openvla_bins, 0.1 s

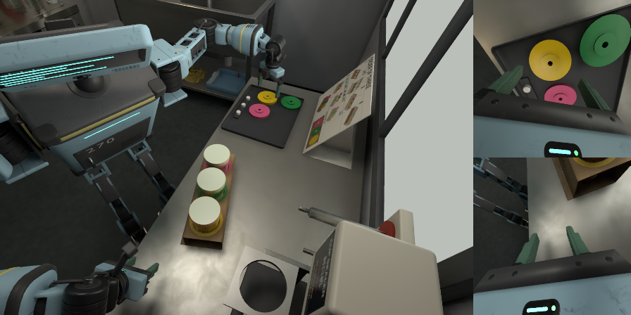R -244 280 640, 11 10 99, 97 20 -13, 55. L 151 -326 1166, -4 64 77, 62 62 -48, 110. Base. Camera 751, 3 -64 -77

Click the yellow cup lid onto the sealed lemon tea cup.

128 128 128 128 128 128 126 128 130 133 128 128 128 255 128 128 128
